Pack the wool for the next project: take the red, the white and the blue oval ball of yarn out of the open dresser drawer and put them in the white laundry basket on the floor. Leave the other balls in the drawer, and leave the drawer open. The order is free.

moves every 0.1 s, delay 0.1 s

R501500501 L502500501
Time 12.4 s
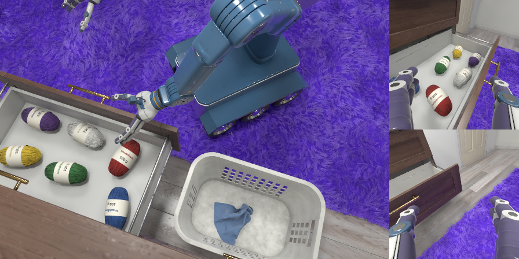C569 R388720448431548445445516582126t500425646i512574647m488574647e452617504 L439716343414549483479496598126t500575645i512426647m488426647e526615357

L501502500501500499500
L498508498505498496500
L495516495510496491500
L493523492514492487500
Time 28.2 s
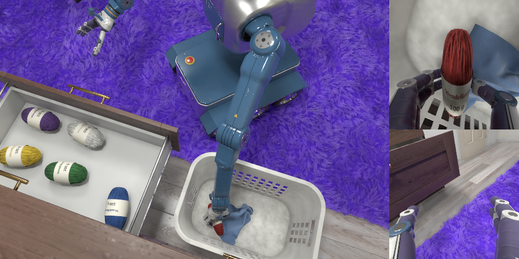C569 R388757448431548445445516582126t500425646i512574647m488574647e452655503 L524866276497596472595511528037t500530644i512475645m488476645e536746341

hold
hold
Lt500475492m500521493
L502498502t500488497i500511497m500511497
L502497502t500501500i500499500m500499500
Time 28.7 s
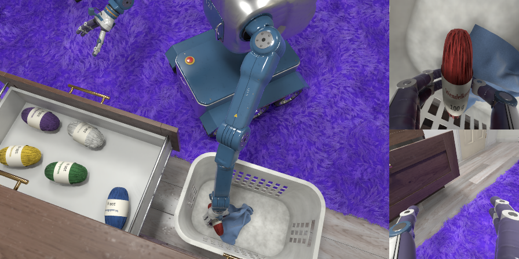C569 R389757448431548445445516582126t500425646i512574647m488574647e452654503 L524866276497596472595511528037t500530644i512475645m488476645e536746341

Lt500502500i500498500m500498500
Lt500503500i500496500m500496500
Lt500510500i500486500m500486500
Lt500525500i500471500m500470500
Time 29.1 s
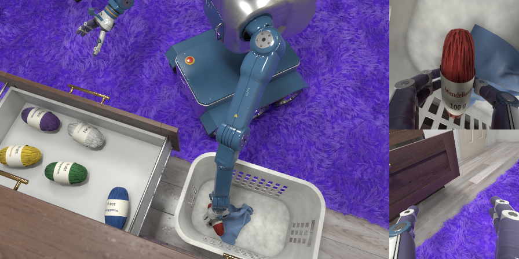C569 R389757448431548445445516582126t500425646i512574647m488574647e452655503 L524865276497596472595511528045t500534644i512472646m488473646e536745341

Lt500526500i500473500m500472500
Lt500515500i500483500m500483500
Lt500503500
hold
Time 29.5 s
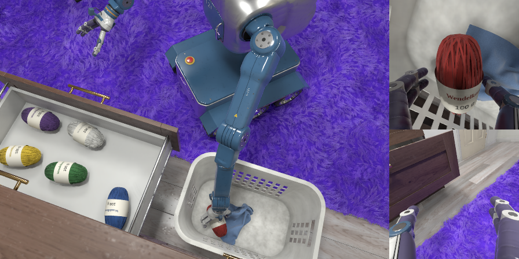C569 R389757448431548445445516582126t500425646i512574647m488574647e452655503 L524865276497596472595511528099t500559645i512444646m488444646e536745341

hold
hold
L503495502501500502500
L505490500502500503500
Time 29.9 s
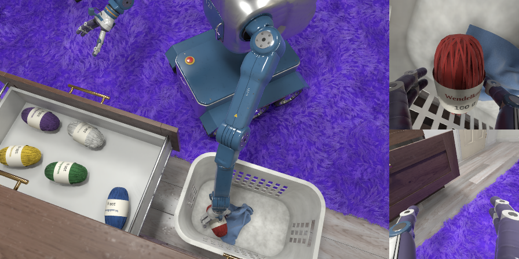C569 R389757448431548445445516582126t500425646i512574647m488574647e452655503 L524865276497596472595511528098t500558645i512443646m488443646e536745341

L506483499503501505500
L505480499504501507500
L504474498503501508500
L503471499502501509500
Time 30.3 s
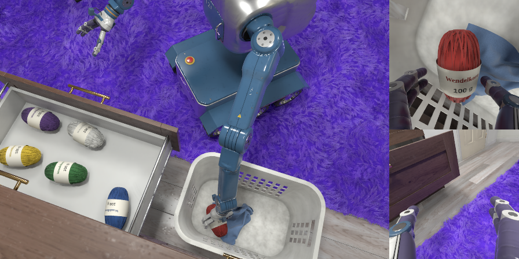C569 R389757448431548445445516582126t500425646i512574647m488574647e452655503 L525858275489597476594518528098t500558645i512443646m488443646e537738336

L500465499500502510500
L498460499499502509500
L494453501497502508500
L490449502495502507500
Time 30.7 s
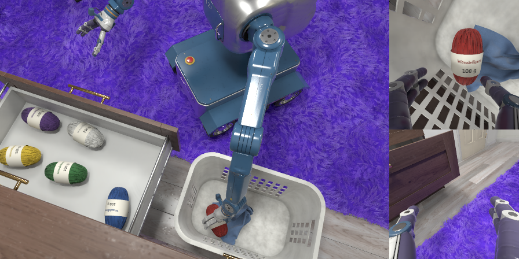C569 R389757448431548445445516582126t500425646i512574647m488574647e452655503 L524842273476594476592530526098t500558645i512443646m488443646e543721329

L486449504494502505500
L483452503493502503500
L485461504494501502500
L489473504496501501500
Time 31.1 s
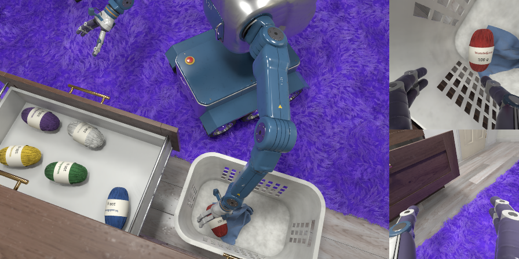C569 R389757448431548445445516582126t500425646i512574647m488574647e452655503 L517821273470590469590538521098t500558645i512443646m488443646e560700325

L492479503
L493479501498500500500
L492476501497500500500
L487465502497501500500
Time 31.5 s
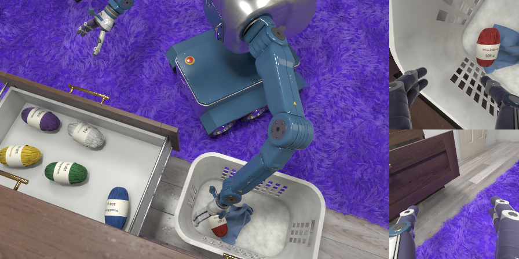C569 R389757448431548445445516582126t500425646i512574647m488574647e452655503 L513811273469589466590539519098t500558645i512443646m488443646e570696325

L481453502
L479447503500502501500
L479446503501503501500t500501500m500499500
L481448502503503501500
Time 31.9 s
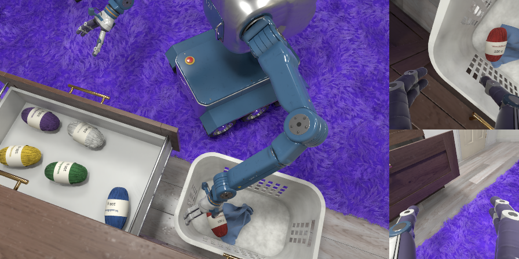C569 R389757448431548445445516582126t500425646i512574647m488574647e452655503 L504793274468588465590540516098t500558645i512443646m488443646e581694327

L480447502504503502500t500502500i500498500m500498500
L480448504504503503500
L479447505503504503500t500502500i500497500m500498500
L479449506503504503500i500498500
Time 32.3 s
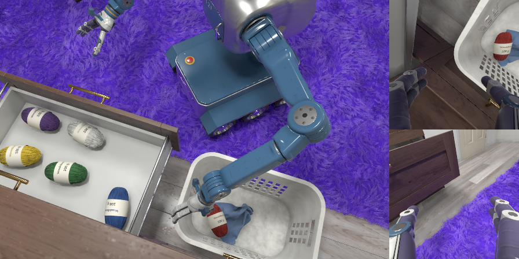C569 R389757448431548445445516582126t500425646i512574647m488574647e452655503 L494771274464589471590541514101t500559645i512442647m488442646e580686329

L476451507502503503500t500502500i500498500m500498500
L473454508501502501500
L469457510500502500500
L464461512498502499500m500499500
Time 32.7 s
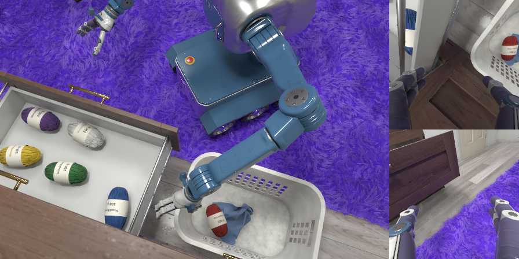C569 R389757448431548445446516582126t500425646i512574647m488574647e452655503 L482751276461589474590543511105t500561645i512440647m488440646e571671333

L458466514497502498500
L453473516496502497500
L451479517494502496500
L450484518493502495500
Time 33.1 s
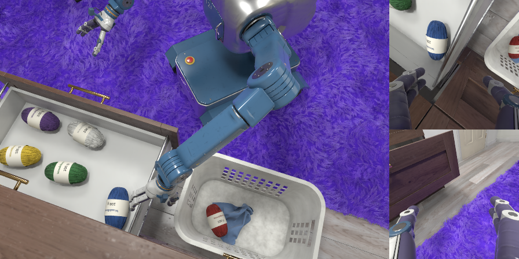C569 R389757448431548445446516582126t500425646i512574647m488574647e452655503 L463738281464589471592539507105t500562645i512440647m488439646e550657342

L448490518492501494500
L448500517492501493500
L452511514492501493500
L463523510493502493500
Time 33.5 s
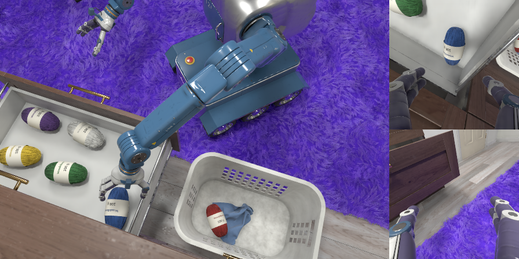C569 R389757448431548445446516582126t500425646i512574647m488574647e452655503 L441735287473588462596530502105t500562645i512439647m488439646e525656354

L478530504494502493500
L493530498495502493500
L501524495496501494500
L505513497
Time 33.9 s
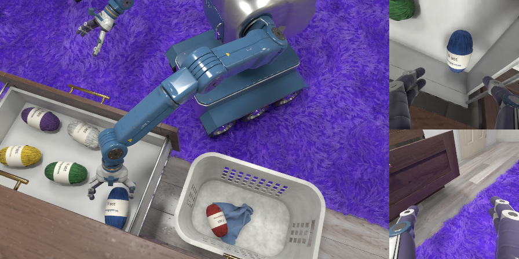C569 R389757448431548445445516582126t500425646i512574647m488574647e452655503 L432746288482588456598519497105t500562645i512439647m488439646e509668359

L504505500
hold
L503500500500500500500
hold
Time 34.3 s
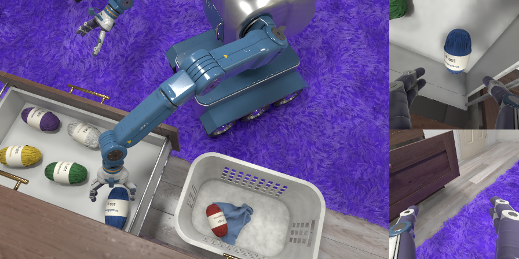C569 R389757448431548445445516582126t500425646i512574647m488574647e452655503 L432748287483588455598517497105t500562645i512439647m488439646e508671359

hold
L502510499
L501522496500500500500
L500534494
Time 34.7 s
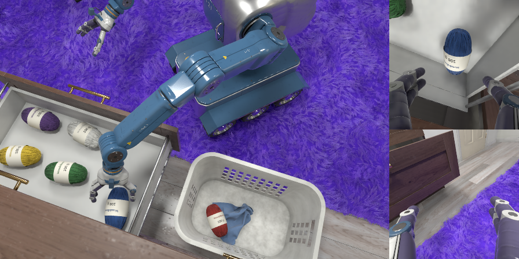C569 R389757448431548445445516582126t500425646i512574647m488574647e452655503 L432751286483588455598517497105t500562645i512439647m488439646e507672358

L499539493t500494500i500505500m500505500
L499540493
L500536494499501501500i500505500m500505500
L501529496i500505500m500505500
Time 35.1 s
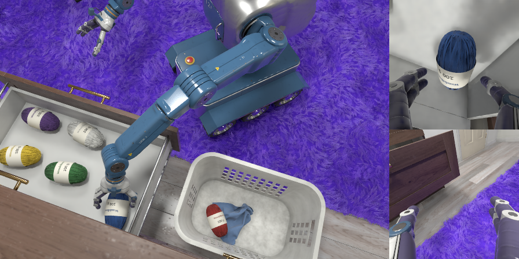C569 R389757448431548445445516582126t500425646i512574647m488574647e452655503 L430765283484588455599517497098t500557645i512443647m488443646e503685356

L502523497t500499500i500505500m500505500
L503517499499500501500t500498500i500505500m500506500
L504511501t500497500i500505500m500506500
L504505502t500496500i500505500m500506500
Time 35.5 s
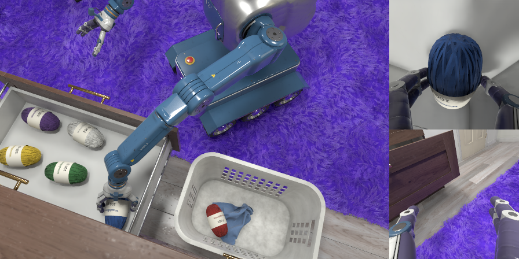C569 R389757448431548445445516582126t500425646i512574647m488574647e452655503 L429775281482587455598518496089t500555645i512449646m488449646e502694355

Lt500496500i500505500m500506500
Lt500496500i500505500m500501500
Lt500496500i500505500
Lt500496500i500505500m500499500
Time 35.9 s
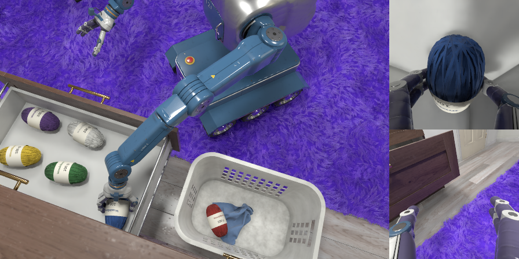C569 R389757448431548445445516582126t500425646i512574647m488574647e452655503 L429776281482587455598518496080t500550645i512454646m488453646e501696355

Lt500496500i500499500
Lt500496500i500499500
L505499502t500495500i500506500m500506500
Lt500482499i500517499m500517500
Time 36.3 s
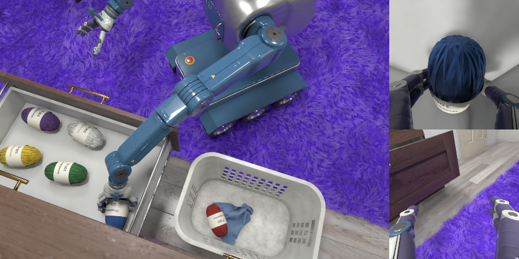C569 R389757448431548445445516582126t500425646i512574647m488574647e452655503 L429776281482587455598518496076t500547645i512454646m488452646e501696355

Lt500469494i500527496m500526497
Lt500466492i500527495m500526496
Lt500464491i500529494m500529495
L505499503t500464491i500529494m500529495
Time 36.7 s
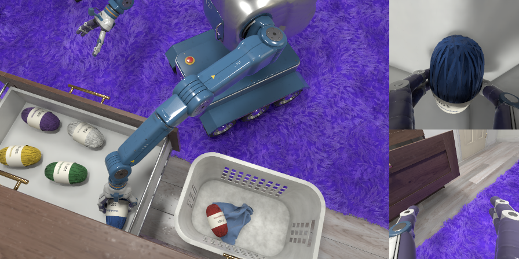C569 R389757448431548445445516582126t500425646i512574647m488574647e452655503 L429776281482587455598518496065t500541645i512460646m488459646e501696355

Lt500467491
Li500527494m500526494
L505498503
L505492505
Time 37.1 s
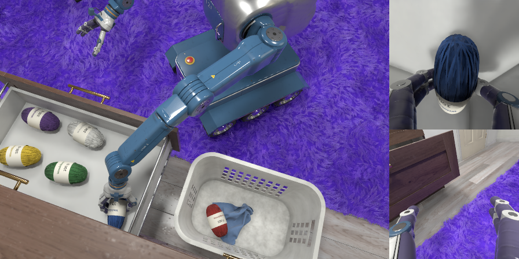C569 R389757448431548445445516582126t500425646i512574647m488574647e452655503 L429776281482587455598518496054t500536644i512465646m488464647e501696355

L504484507499498499500
L504474510499497498500t500468490i500528493m500527493
L506468512499496498500
L508463513499495498500
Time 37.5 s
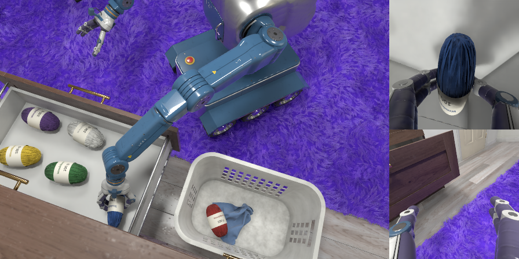C569 R389757448431548445445516582126t500425646i512574647m488574647e452655503 L430769283485587454599516498045t500531644i512470645m488469646e502690356

L509462512498495498500
L510465510498496498500
L510472508499496498500
L508484505
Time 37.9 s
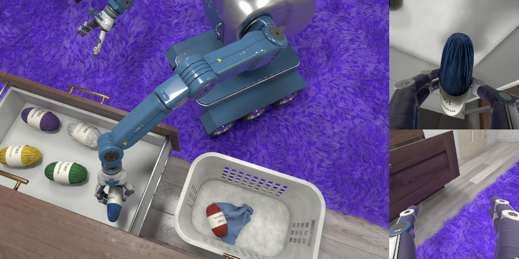C569 R389757448431548445445516582126t500425646i512574647m488574647e452655503 L432754287490587451599514504039t500528644i512473645m488472646e504677359

L505495503
hold
hold
L507488503499499500500
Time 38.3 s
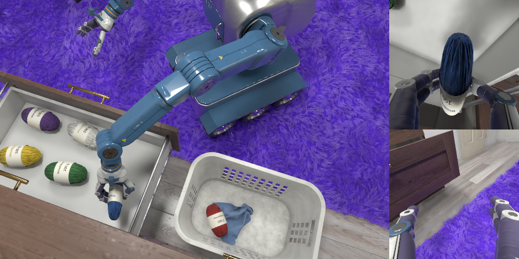C569 R389757448431548445445516582126t500425646i512574647m488574647e452655503 L433752288491587451599513505038t500528644i512473645m488472646e504674360

L514476505499497499500
L523466505499496499500
L531465503499495498500
L542469498499495498500
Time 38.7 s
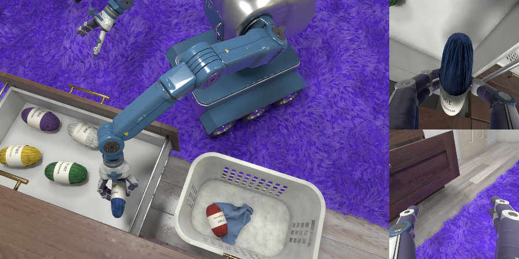C569 R389757448431548445445516582126t500425646i512574647m488574647e452655503 L438743289494586450599512508038t500528644i512473645m488472646e508667361

L551476494500494498500
L556488491500495498500
L558498490501495497500
L558508489501496497500
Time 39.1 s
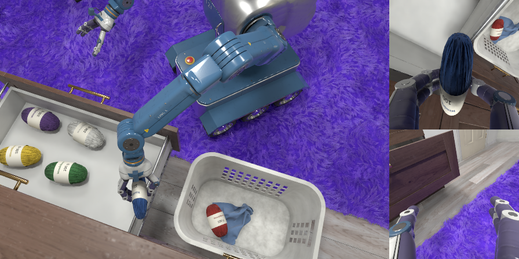C569 R389757448431548445445516582126t500425646i512574647m488574647e452655503 L459733286499586449598510515038t500528644i512473645m488472646e523653359

L557516489501496498500
L555523490501496498500
L554528491
L551531492501497498500
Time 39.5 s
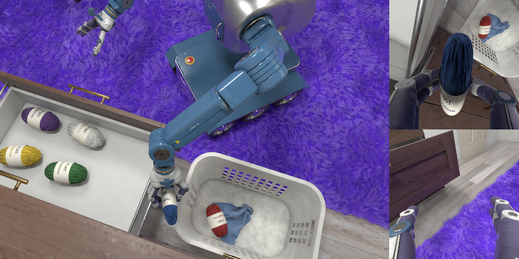C569 R389757448431548445445516582126t500425646i512574647m488574647e452655503 L479739283503587451598508519038t500528644i512473645m488472646e542651349

L552534492501496498500
L551536492501495497500
L550537492501495497500
L549538493501495496500m500522492
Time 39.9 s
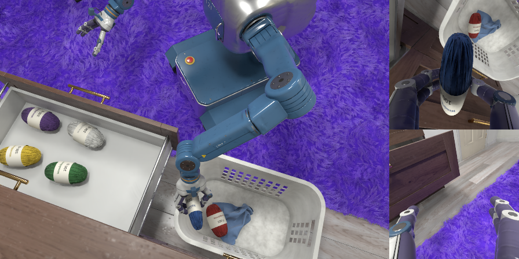C569 R389757448431548445445516582126t500425646i512574647m488574647e452655503 L501754279507588452597505524038t500528644i512473645m488472646e561661338

L548539494501494496500
L547540494501493495500
L547541493501492495500
L546542494501492495500
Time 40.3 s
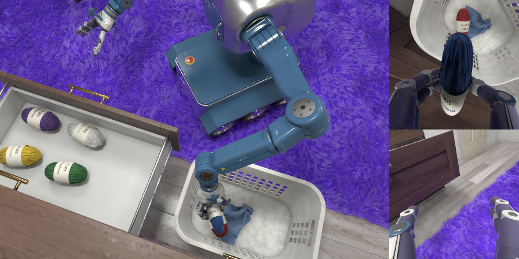C569 R389757448431548445445516582126t500425646i512574647m488574647e452655503 L518770276515588455595500532038t500528644i512473645m488472646e577679330

L545544494501491495500
L544544494502491495500
L542543495502491496500
L540542496502491497500
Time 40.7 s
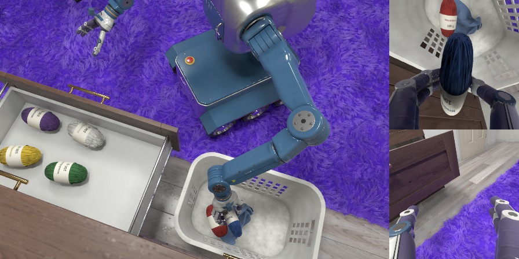C569 R389757448431548445445516582126t500425646i512574647m488574647e452655503 L532786274524588458591495541038t500528644i512473645m488472646e582692328

L540543496502491498500
L538544495502491499500
L535544496502491500500
L533544497502491500500
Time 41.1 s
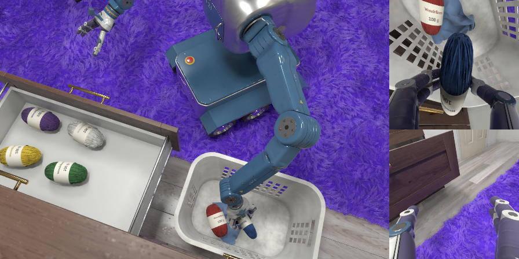C569 R389757448431548445445516582126t500425646i512574647m488574647e452655503 L549807271532588466584490554038t500528644i512473645m488472646e574695326

L533545498502490500500
L533545500501490500500
L532545501500491500500
L529542502499492500500
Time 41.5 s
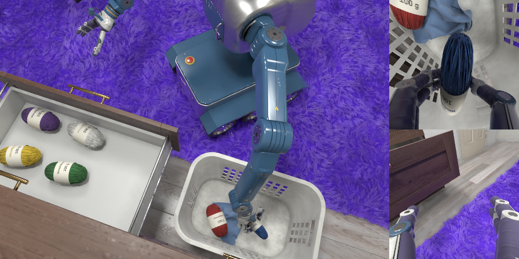C569 R389757448431548445445516582126t500425646i512574647m488574647e452655503 L563827270537589473575489565038t500528644i512473645m488472646e558704325

L527539503498492501500
L525537504498492501500
L524535504497493501500
L521532505497494502500
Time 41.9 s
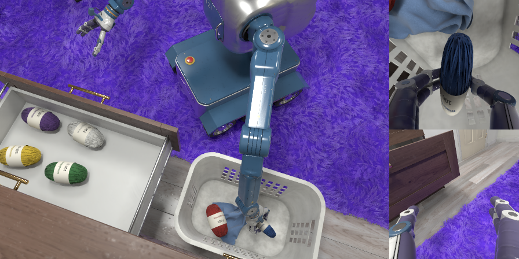C569 R389757448431548445445516582126t500425646i512574647m488574647e452655503 L573843271539588475567491573038t500528644i512473645m488472646e550721327

L521530506496494502500
L520529506496494503500
L520529506496494503500
L518527505496495503500
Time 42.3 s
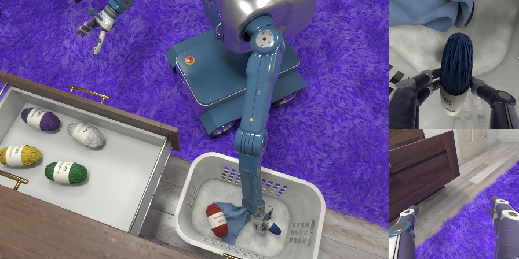C569 R389757448431548445445516582126t500425646i512574647m488574647e452655503 L582856273539588474561497579038t500528644i512473645m488472646e549737332

L515523505497496503500
L513518505497497503500
L510514504497497503500
L508511503
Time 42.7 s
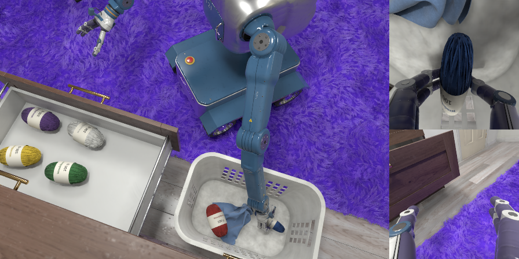C569 R389757448431548445445516582126t500425646i512574647m488574647e452655503 L587864274538588472557501582038t500528644i512473645m488472646e554749338

L506508502499499502500
hold
Li500521495m500523492
hold
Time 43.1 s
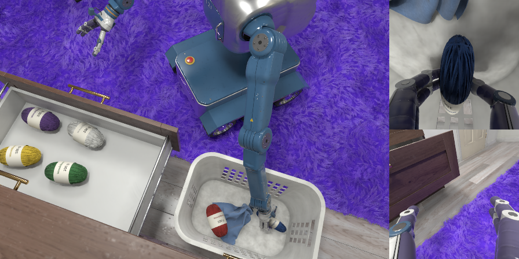C569 R389757448431548445445516582126t500425646i512574647m488574647e452655503 L590867275536589471555505583038t500528644i512474645m488472646e556753340

hold
L501502502t500487496i500511498m500512496
L501501502t500499500i500501500m500500501
Lt500502500i500498500m500498500
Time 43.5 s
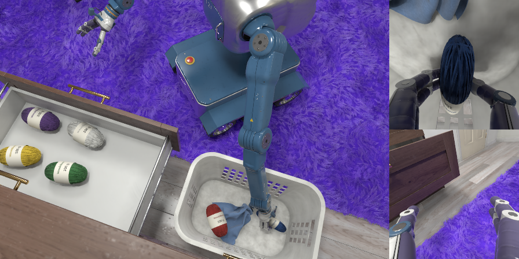C569 R389757448431548445445516582126t500425646i512574647m488574647e452655503 L590867275536589471555505583039t500528644i512473645m488472646e556753340

Lt500503500i500497500m500496500
Lt500510500i500490500m500490499
Lt500525500i500475500m500476499
Lt500528501i500473501m500475500
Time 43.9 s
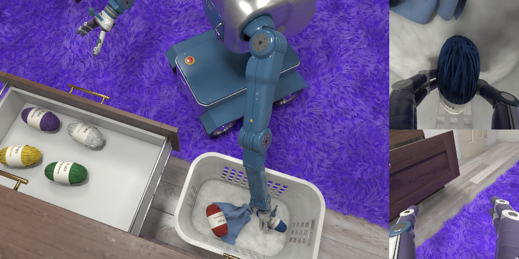C569 R389757448431548445445516582126t500425646i512574647m488574647e452655503 L590867275536589471555505583055t500537644i512466646m488464646e556752340

Lt500518500i500482500m500483500
Lt500506500i500493500
Lm500499500
hold
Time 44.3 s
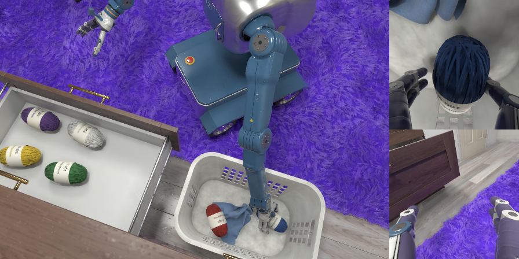C569 R389757448431548445445516582126t500425646i512574647m488574647e452655503 L590867275536589471555504583098t500559645i512444646m488443646e556752340

hold
L499496501501499499500
L497491501502499499500
L494484501503499498500
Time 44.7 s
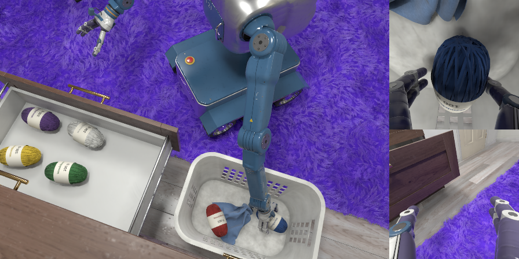C569 R389757448431548445445516582126t500425646i512574647m488574647e452655503 L589866275537588472555503584098t500558645i512443646m488443646e555751340

L491479500505499498500
L486475499505500498500
L482471498504500499500
L476467496503501500500
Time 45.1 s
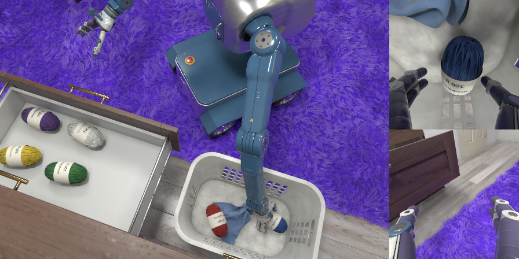C569 R389757448431548445445516582126t500425646i512574647m488574647e452655503 L584857275539589477555497584098t500558645i512443646m488443646e551741334

L474465494
L469462493501502502500
L466461493499503503500
L462458492498503504500
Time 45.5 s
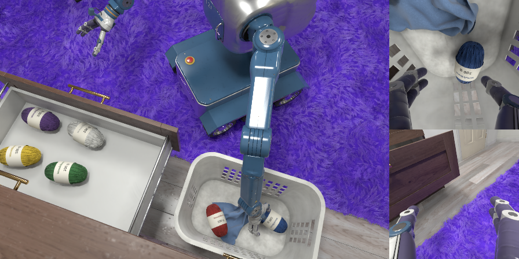C569 R389757448431548445445516582126t500425646i512574647m488574647e452655503 L574844273538590479556496583098t500558645i512443646m488443646e551723328

L459456492498503506500
L458456492497503508500
L458456493497504509500
L457456494497504510500
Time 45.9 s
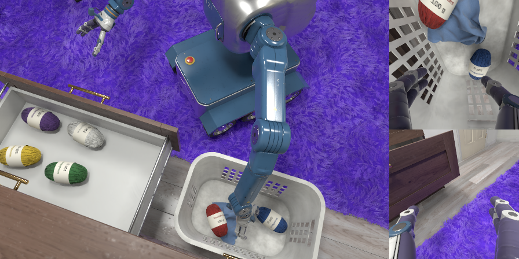C569 R389757448431548445445516582126t500425646i512574647m488574647e452655503 L555824268527592473560506580098t500558645i512443646m488443646e557704325

L456455496498503512500
L457456498499502514500
L457456499500502516500
L458456501502502517500
